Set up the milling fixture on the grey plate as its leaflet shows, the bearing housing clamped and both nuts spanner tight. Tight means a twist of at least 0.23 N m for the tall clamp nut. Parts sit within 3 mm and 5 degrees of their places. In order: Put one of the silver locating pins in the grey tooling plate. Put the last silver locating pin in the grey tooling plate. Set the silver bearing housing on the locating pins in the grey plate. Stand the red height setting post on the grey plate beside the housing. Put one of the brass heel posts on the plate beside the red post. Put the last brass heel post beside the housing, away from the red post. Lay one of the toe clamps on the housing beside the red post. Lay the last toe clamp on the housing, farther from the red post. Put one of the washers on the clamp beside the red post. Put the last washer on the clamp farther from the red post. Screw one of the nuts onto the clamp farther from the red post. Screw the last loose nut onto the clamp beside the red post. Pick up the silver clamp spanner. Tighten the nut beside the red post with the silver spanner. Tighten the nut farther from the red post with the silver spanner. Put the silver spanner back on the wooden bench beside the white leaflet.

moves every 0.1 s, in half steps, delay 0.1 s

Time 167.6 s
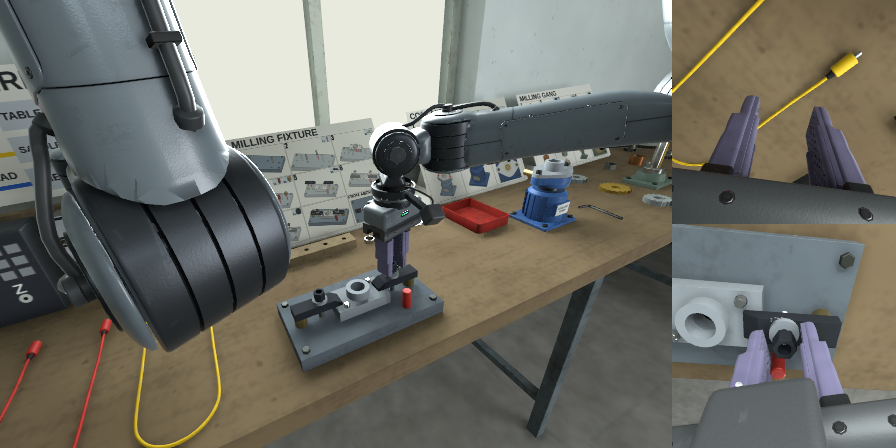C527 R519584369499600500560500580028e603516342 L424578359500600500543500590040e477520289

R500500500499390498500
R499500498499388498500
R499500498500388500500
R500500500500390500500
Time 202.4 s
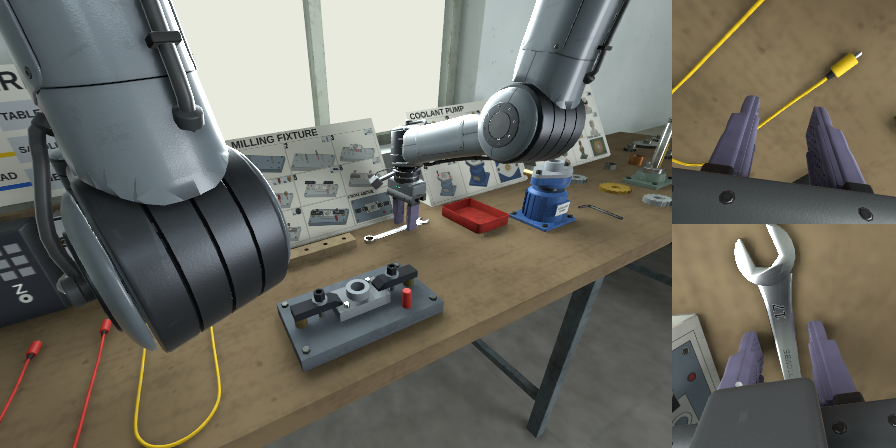C527 R538602439500600500552500415040e560521358 L424578359500600500543500590040e477520289

hold
R500500500500500500460
hold
hold
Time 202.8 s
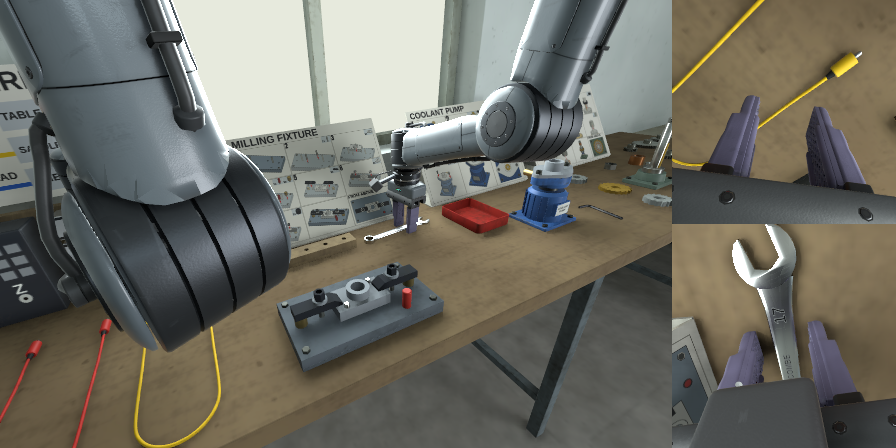C527 R538602439500600500552500415040e560521358 L424578359500600500543500590040e477520289

hold
hold
hold
hold
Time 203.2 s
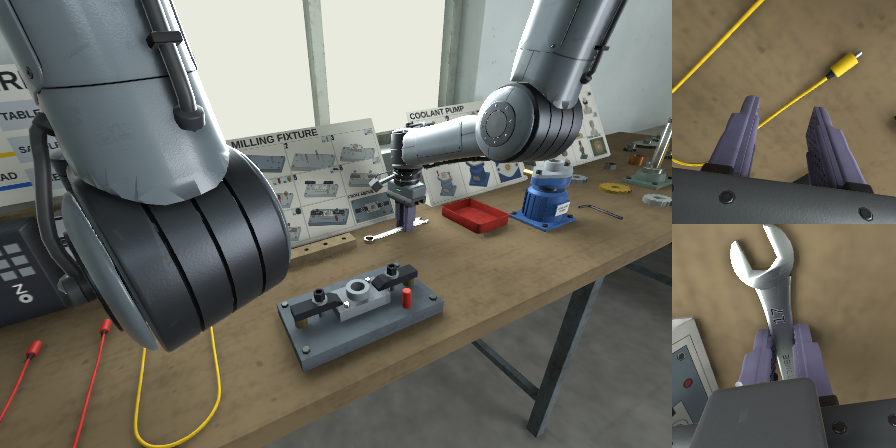C527 R538602439500600500552500415018e560521358 L424578359500600500543500590040e477520290

hold
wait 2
R500472500
R501444502
R501430502
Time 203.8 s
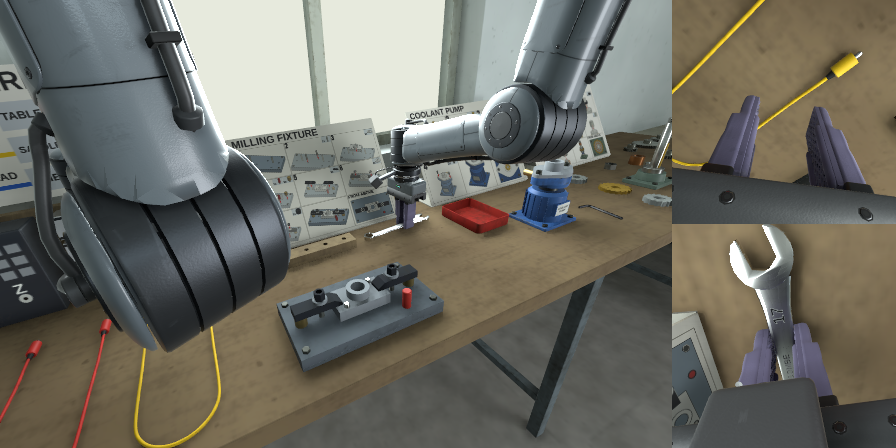C527 R538596439500600501552500415018e563522357 L424578359500600500543500590040e477520290

R501424497
R499424487499494498500
R498432469499484498500
R497456437498468501500
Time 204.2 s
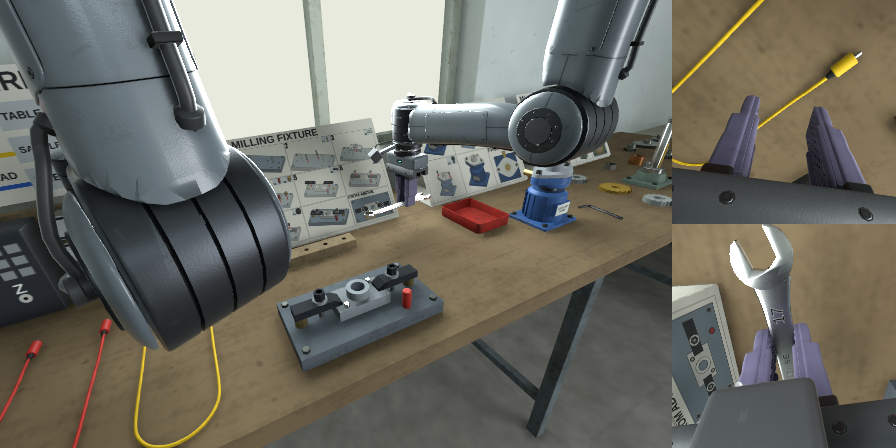C527 R538580436501600501557500418018e575522357 L424578359500600500543500590040e477520290

R495478408498454501500
R493494393498448501500
R494500395500448500500
R495500396500448500500
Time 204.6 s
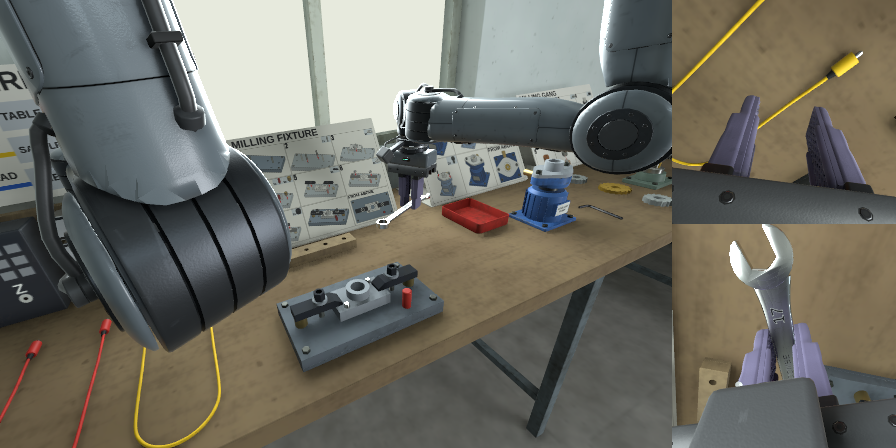C527 R537577414500600501583500445018e588520342 L424578359500600500543500590040e477520290

R494500395498446501500
R494502395498446501500
R494500395500448500500
R494500395499448498500
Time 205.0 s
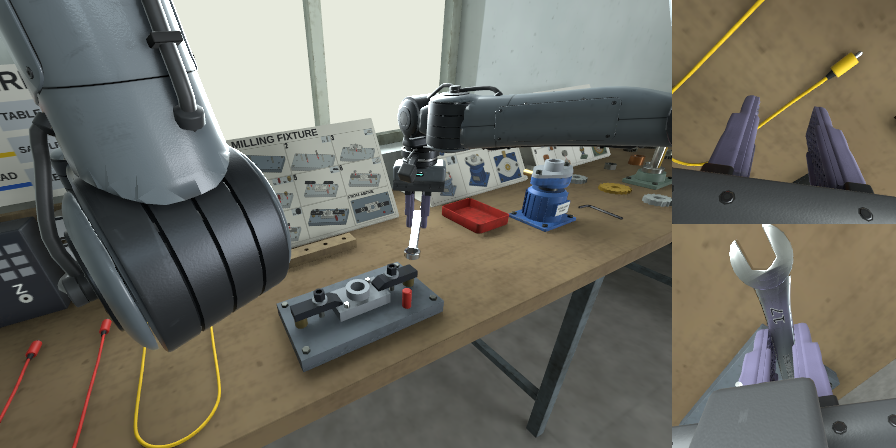C527 R535577391500600501598500483018e602514332 L424578359500600500543500590040e477520290

R494500395500448500500
R492500396498448501500
R492500396498448501500
R492500400498448501500
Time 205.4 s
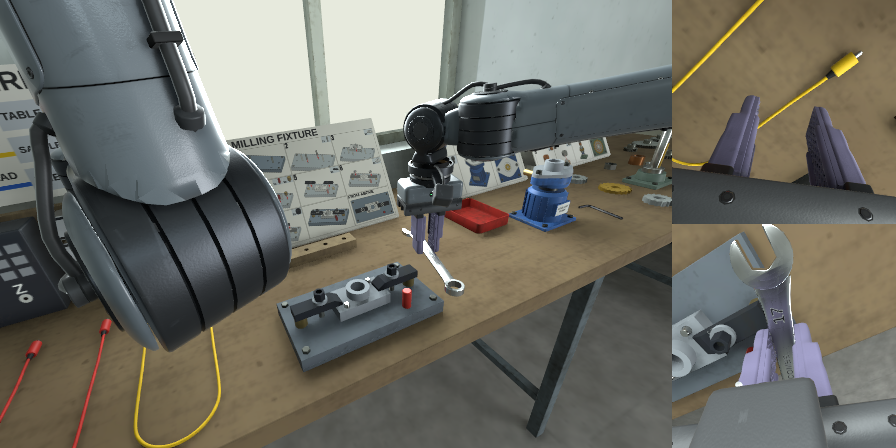C527 R534578367500600501597499523018e619508341 L424578359500600500543500590040e477520290

R494500406498452501500
R494500427498464501500
R497500451500474500500
R496500474499486498500
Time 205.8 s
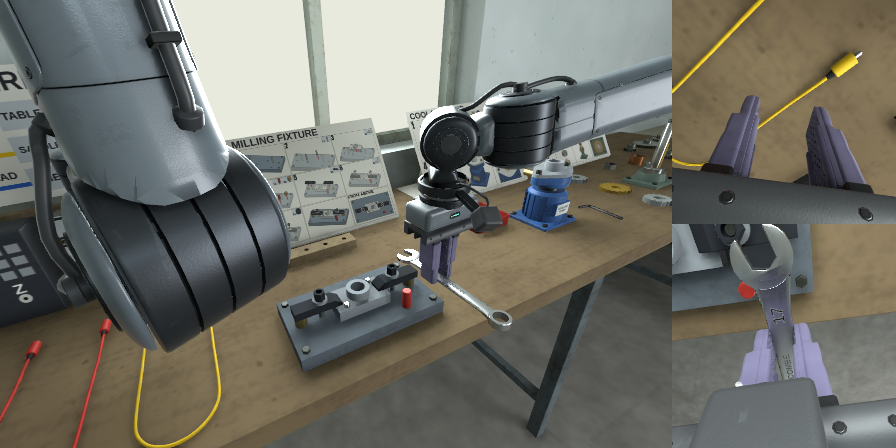C527 R534578350500600501586500551018e622507359 L424578359500600500543500590040e477520289

R499500494
hold
hold
hold
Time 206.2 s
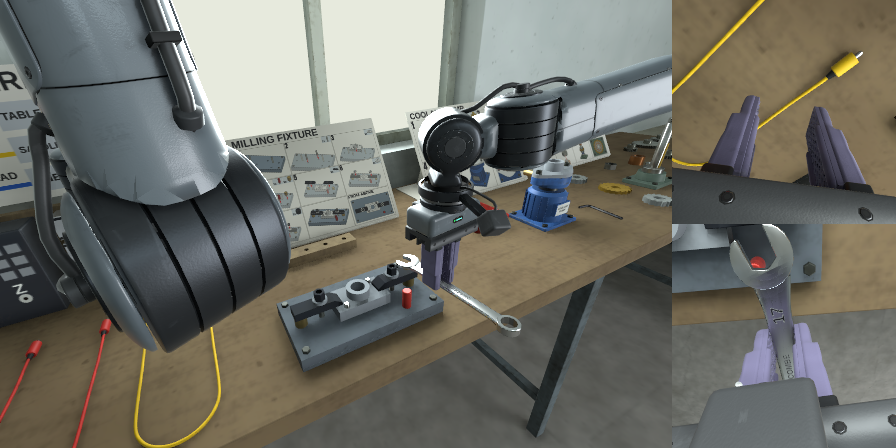C527 R533578349501600500585499552018e621507359 L424578359500600500543500590040e477520289

hold
hold
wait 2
R498520501
R498538501499500503500
